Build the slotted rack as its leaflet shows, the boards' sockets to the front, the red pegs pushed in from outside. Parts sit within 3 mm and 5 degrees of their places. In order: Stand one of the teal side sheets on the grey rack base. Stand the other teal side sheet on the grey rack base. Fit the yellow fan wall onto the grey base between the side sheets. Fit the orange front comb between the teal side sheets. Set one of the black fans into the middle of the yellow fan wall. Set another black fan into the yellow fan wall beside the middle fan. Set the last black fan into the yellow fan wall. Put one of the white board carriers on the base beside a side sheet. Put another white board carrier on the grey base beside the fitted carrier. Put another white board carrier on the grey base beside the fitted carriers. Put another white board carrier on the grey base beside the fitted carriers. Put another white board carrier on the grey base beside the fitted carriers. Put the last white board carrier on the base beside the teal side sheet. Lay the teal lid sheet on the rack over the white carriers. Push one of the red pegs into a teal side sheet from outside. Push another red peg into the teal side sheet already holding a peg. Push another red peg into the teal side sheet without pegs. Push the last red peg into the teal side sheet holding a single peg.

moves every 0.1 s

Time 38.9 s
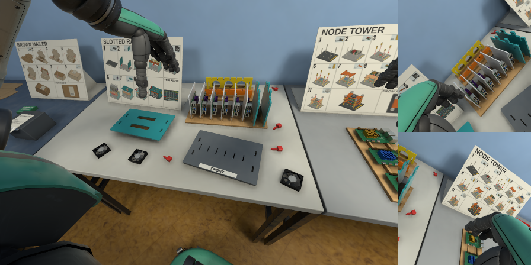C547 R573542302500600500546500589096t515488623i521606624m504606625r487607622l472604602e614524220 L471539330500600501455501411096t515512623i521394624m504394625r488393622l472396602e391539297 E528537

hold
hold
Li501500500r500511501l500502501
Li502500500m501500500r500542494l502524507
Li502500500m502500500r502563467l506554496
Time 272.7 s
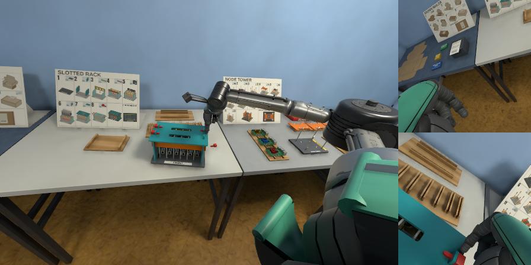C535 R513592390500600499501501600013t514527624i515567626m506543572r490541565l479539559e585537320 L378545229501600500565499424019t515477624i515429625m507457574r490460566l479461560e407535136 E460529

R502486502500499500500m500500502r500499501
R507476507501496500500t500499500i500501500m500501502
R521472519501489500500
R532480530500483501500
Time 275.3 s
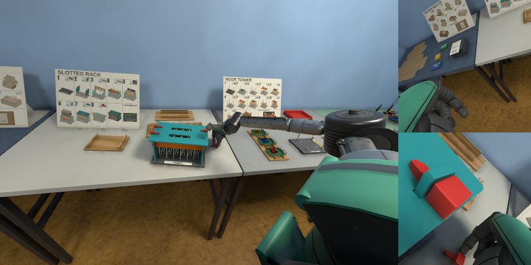C535 R530623404500600500472500596007t515530625i516562626m506543574r490540566l479539559e586542319 L378545229501600500565499424019t515477624i515429625m507457574r490460566l479461560e407535136 E460529

Rt500505500i501493500
Rt500501500i500497499
Rt500507498i501491497m500500499r500500499
Rt501514495i502486494m500500497r500500497l500501498
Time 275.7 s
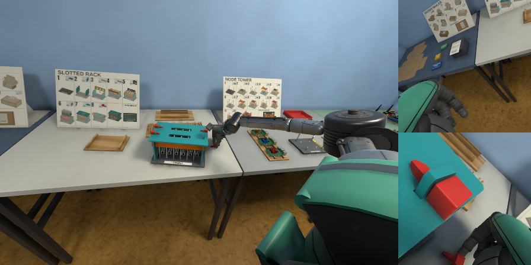C535 R530623404500600500472500596005t515531625i516559626m506544574r490540566l479539559e585542319 L378545229501600500565499424019t515477624i515429625m507457574r490460566l479461560e407535136 E460529

Rt502518493i503483493l501500497
Rm500500497r500500497l501500497
Rt502518494i503483493m500500497r500500497l501501497
R500498500m500500497r500500497l500500498
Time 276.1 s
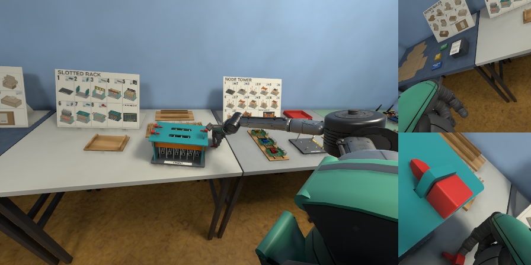C535 R530624404500600500472500596003t515533624i517558626m506544570r490540562l479539555e585542319 L378545229501600500565499424019t515477624i515429625m507457574r490460566l479461560e407535136 E460529

R500490500m500500497r500500497l500500498
R501478500499500500500m500500497r500500497l500500498
R501461500
R500447498m500500497r500501498l500501498
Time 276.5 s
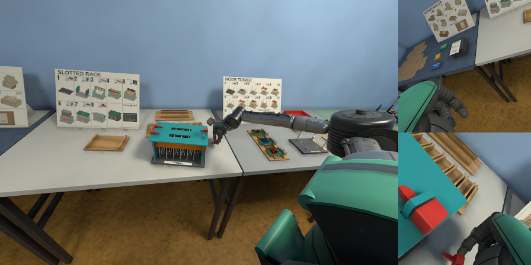C535 R530615404500600500472500596003t515533624i518558626m506544566r491540558l479539553e588541318 L378545229501600500565499424019t515477624i515429625m507457574r490460566l479461560e407535136 E460529

R498439493500502500500
R495439486500504500500
R491445474500509500500t503518495m500501498r499501499l500501499
R487453462499513500500
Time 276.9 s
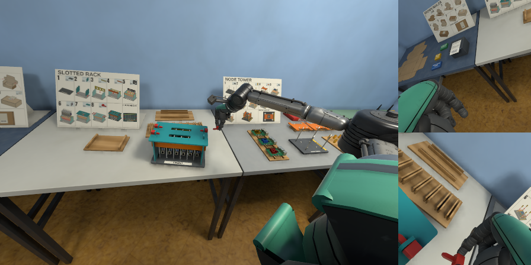C535 R528591398500600500478500598003t515533624i518558626m506544564r490541557l478541551e593540313 L378545229501600500565499424019t515477624i515429625m507457574r490460566l479461560e407535136 E460529

R484465453499515500500
R484479452499516499500t504518494r500502499l500501500
R487500462500513499500
R491517475499509500500
